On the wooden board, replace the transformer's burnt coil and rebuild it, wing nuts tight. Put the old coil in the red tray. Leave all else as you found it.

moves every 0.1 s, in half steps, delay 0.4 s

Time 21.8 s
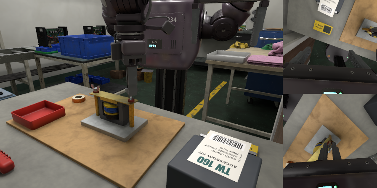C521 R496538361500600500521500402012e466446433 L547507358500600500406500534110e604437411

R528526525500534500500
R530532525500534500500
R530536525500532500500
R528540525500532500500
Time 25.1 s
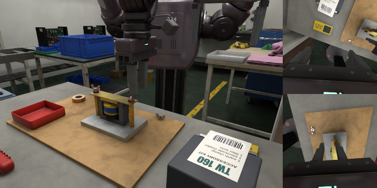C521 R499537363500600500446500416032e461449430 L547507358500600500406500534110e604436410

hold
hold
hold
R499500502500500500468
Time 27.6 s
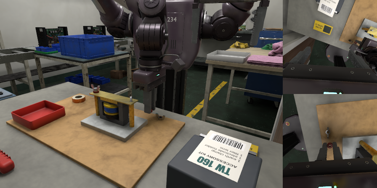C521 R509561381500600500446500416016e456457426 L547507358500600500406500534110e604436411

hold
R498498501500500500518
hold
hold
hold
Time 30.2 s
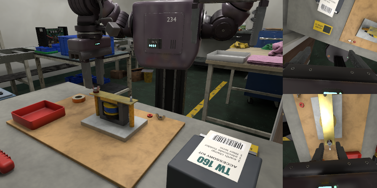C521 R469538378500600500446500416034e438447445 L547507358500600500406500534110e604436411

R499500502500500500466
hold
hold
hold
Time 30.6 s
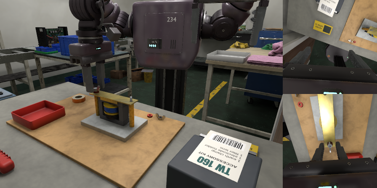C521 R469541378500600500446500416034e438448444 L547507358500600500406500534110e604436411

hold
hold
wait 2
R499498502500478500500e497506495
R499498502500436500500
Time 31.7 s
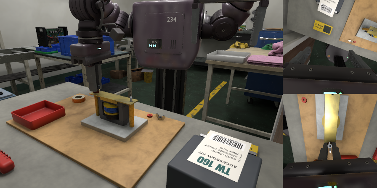C521 R469541378500600500466500406012e438448444 L547507358500600500406500534110e604436411

R499498502500462500500
hold
hold
hold
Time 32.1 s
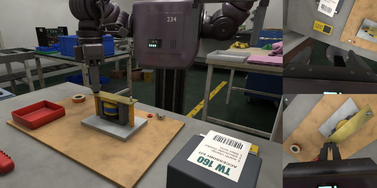C521 R469541378500600500534500406012e438448444 L547507358500600500406500534110e604436411

R499498502500502500522
hold
hold
hold
hold
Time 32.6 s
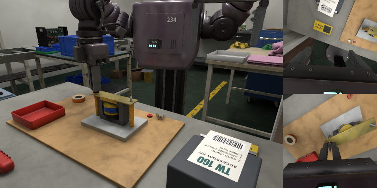C521 R469541378500600500558500419012e438449444 L547507358500600500406500534110e604437411

hold
R494498492500504500500
R482496474500512500500
R484496460500518500500
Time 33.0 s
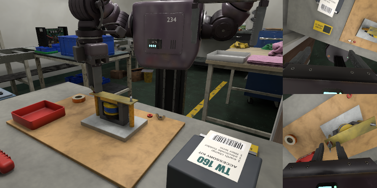C521 R469541378500600500558500418034e438449444 L547507358500600500406500534110e604437411

R502498457500520500500
R521500471499520502500
R539498488498520501500
R543498508498520499500
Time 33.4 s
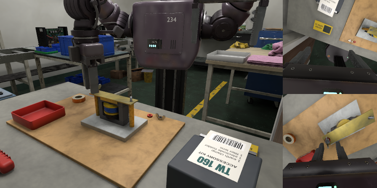C521 R467540373500600500552500415034e439449443 L547507359500600500406500534110e604437411

R539498524498520499500
R526498534500520500500
R503498542500520500500
R479498538501520498500
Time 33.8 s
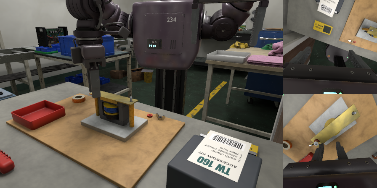C521 R472541368499600500539500408034e443451437 L547507358500600500406500534110e604437411

R459498526501520498500e473500521
R448498506500520500500
R446500491500520500500
R459500476500520500500
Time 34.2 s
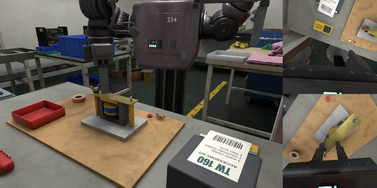C521 R476540374499600500526500403034e440452439 L547507358500600500406500534110e604437411

R479500463500520500500
R505498462499520502500
R529498473499520502500
R545498488500520500500
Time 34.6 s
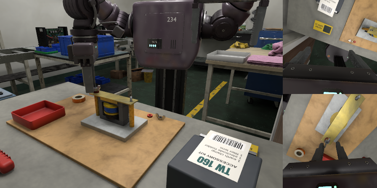C521 R466540376500600500511500401034e435452443 L547507359500600500406500534110e604436411

R547498503500520500500
R538498519500520500500
R521498537500520500500
R498498543498518499500
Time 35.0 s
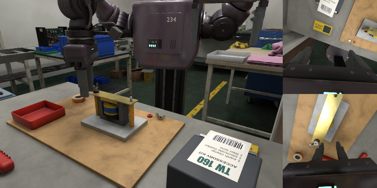C521 R467540368500600500493500400034e439454437 L547507358500600500406500534110e604436411

R474498540501520498500e467500528
R454498529501520498500e470500527
R448498516500520500500
R451498498500520500500
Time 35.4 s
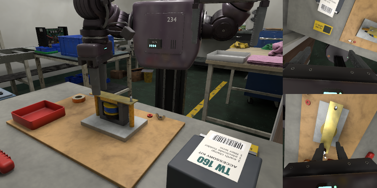C521 R474540371499600500480500402034e439455437 L547507358500600500406500534110e604436411

R465500478502520501500
R487500465502520501500
R513500462500520500500
R532498469498520501500e533500470
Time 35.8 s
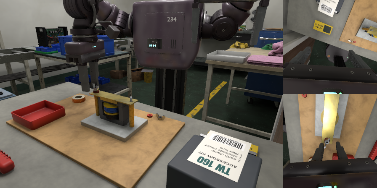C521 R464540377500600500463500407034e432455443 L547507359500600500406500534110e604436411

R542498483498518501500e538492477
R543498502500518500500e526492489
R533498524500520500500e504496501
R514496537498520499500
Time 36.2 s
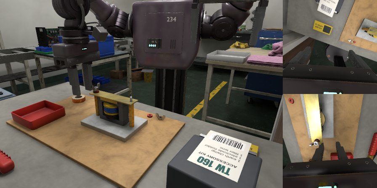C521 R462540371500600501451501413034e434457439 L547507358500600500406500534110e604436410

R493498548500520500500
R472498546500520500500e467500530
R458498538501520498500e474492534
R453500520501520498500e485492525
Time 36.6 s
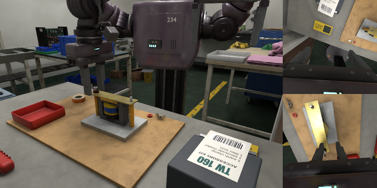C521 R471540371500600500437500422034e439455437 L547507358500600500406500534110e604437411

R458500494500520500500
R472500475502520501500
R492500462502520501500
R513498460499520502500
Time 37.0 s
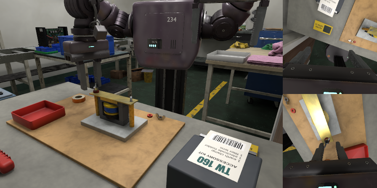C521 R465540379500600500426500433034e431454444 L547507359500600500406500534110e604436411

R529498465498520501500
R537498481498520499500
R540498507500520500500
R531498530500520500500
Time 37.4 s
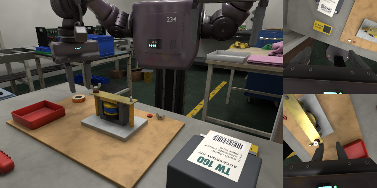C521 R460540375501600501417501444034e432455443 L547507358500600500406500534110e604436410

R516496546498518499500e483494522
R498496551498520499500e480484534
R486498550500520500500e480488534
R478500540502520499500e480498526
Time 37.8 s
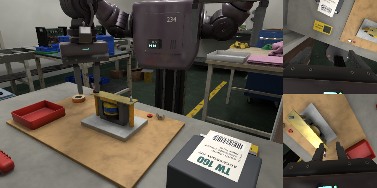C521 R466540370500600501410500457033e436456438 L547507358500600500406500534110e604436411

R476500520501520498500
R492500498500514500500
R522502475
R535502471
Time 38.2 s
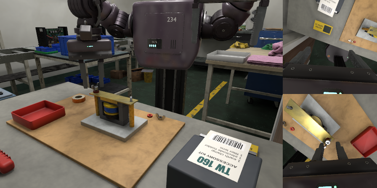C521 R467540380500600500404499472034e432453445 L547507359500600500406500534110e604436411

R523500484500500500500
hold
hold
hold
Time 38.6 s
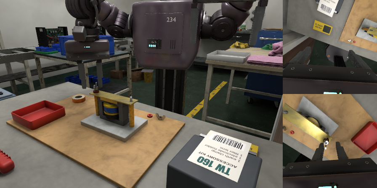C521 R468540379500600500402500482034e431454445 L547507359500600500406500534110e603437411

hold
R500500500500500500466
hold
hold
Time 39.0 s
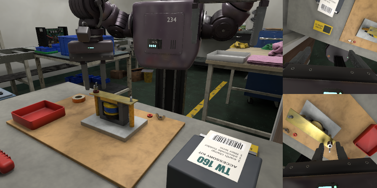C521 R469540378500600500402500482034e433454442 L547507359500600500406500534110e604437411

hold
hold
hold
hold
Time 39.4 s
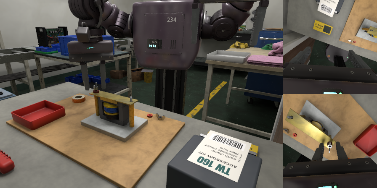C521 R469540377500600500402500482034e434454442 L547507358500600500406500534110e604437411

hold
R499498502500494500500
R499498502500456500500
R499498502498414499500e515482504
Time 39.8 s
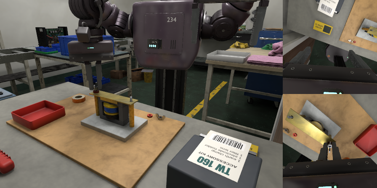C521 R469540378500600500402500482012e434454442 L547507358500600500406500534110e604437411

R499498504498398501500
R499498504499396502500
R499498504500394500500e522480502
R497498503500394500500e513488499
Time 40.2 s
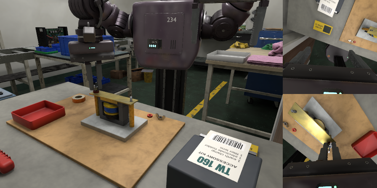C521 R469540377500600501405501468012e434454442 L547507358500600500406500534110e604437411

R497498503499394502500
R498498501499402502500e501504496
R498494501500440500500
R498494501500478500500
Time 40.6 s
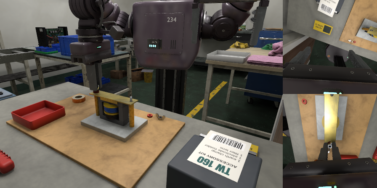C521 R470540378500600500466500406011e437449444 L547507358500600500406500534110e604437411

R498494501
hold
R499498502
hold
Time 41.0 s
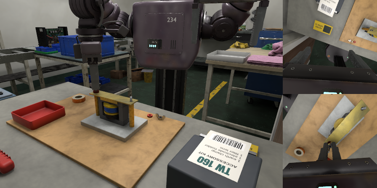C521 R469540378500600500522500402011e438449444 L547507358500600500406500534110e604437411

hold
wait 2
R501500504
hold
hold
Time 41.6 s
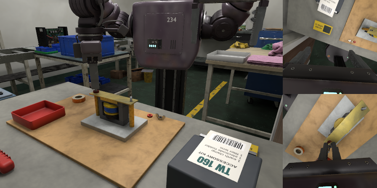C521 R469539378500600500523500403011e438448445 L547507358500600500406500534110e604437411

hold
R502488509500506500500
R503480518500514500500
R506488529500524500500
R508504538500534500500
R506518543500538500500
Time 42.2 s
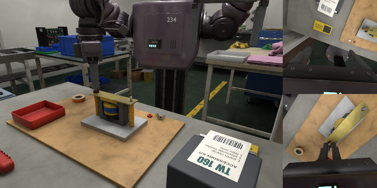C521 R469539378500600500523500403011e438448445 L547507358500600500406500534110e604437411

R506526543500538500500
R508530544500538500500
R508534544501536498500
R509540542501538498500
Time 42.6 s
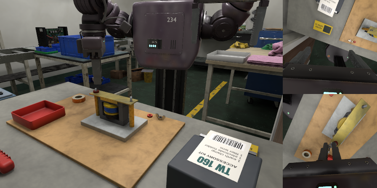C521 R470537382499600500509500400011e435449448 L547507358500600500406500534110e604437411

R509548542500538500500
R509560542500536500500e484524491
R507566540500534500500
R505560526500524500500
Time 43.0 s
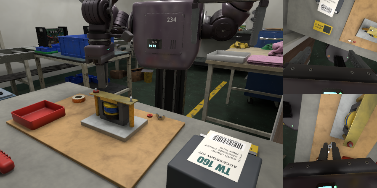C521 R472545393500600500477500403011e428453450 L547507358500600500406500534110e604437411

R502548513500510500500
R502526507
R501508502
hold
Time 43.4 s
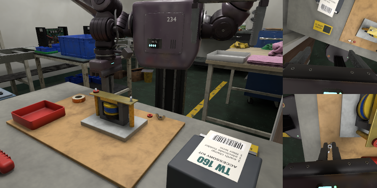C521 R474556400500600500453500412011e424459449 L547507358500600500406500534110e604436410

hold
hold
hold
R499500502500502500521
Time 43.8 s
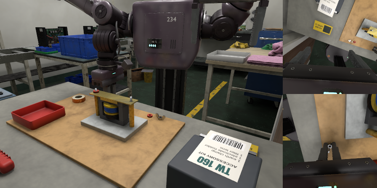C521 R474564403500600500447500415011e423462446 L547507358500600500406500534110e604436410

hold
hold
hold
hold
hold
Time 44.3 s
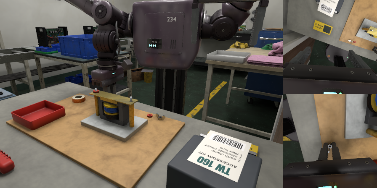C521 R474564403500600500446500416011e423462446 L547507358500600500406500534110e604436410

R501498502
hold
R501486502
R500464500
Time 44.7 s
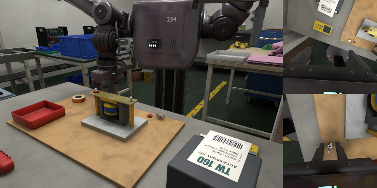C521 R474564403500600501446500416032e423463446 L547507358500600500406500534110e604436410

R498440493
R497420480e512464522
R494416463e523462513
R490420441e530468496
R485434427e537476479
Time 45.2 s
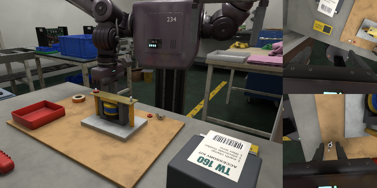C521 R474561403500600501446500416032e423461448 L547507358500600500406500534110e604436410

R483452420e542482468
R487476430
R491500452
R495518474
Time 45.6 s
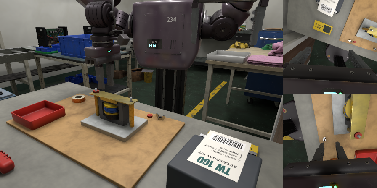C521 R473545397500600500446500416032e427454451 L547507359500600500406500534110e604437411

R498528491
R498526501
R499514504
hold
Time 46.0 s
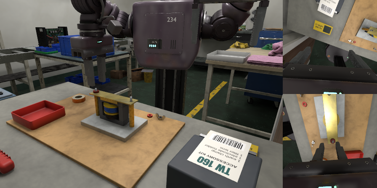C521 R470537380500600501446501416032e434452444 L547507358500600500406500534110e604437411

hold
hold
R499498502498500499468
hold
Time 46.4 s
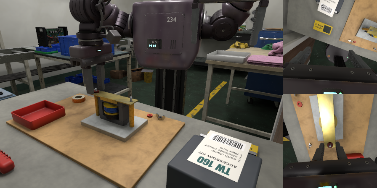C521 R469542378500600501446501416032e434454442 L547507358500600500406500534110e604437411

R501498502500500500500
hold
hold
R499500502
R499490502
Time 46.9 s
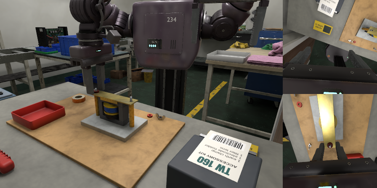C521 R469542378500600500446500416032e433454442 L547507358500600500406500534110e604437411

R499472502
R504466509
R510478522
R521500537e495494511
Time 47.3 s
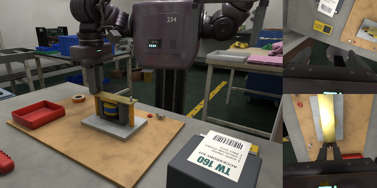C521 R469542378500600500446500416016e434454442 L547507358500600500406500534110e604437411

R532526555
R538548565
R536564564
R528574554
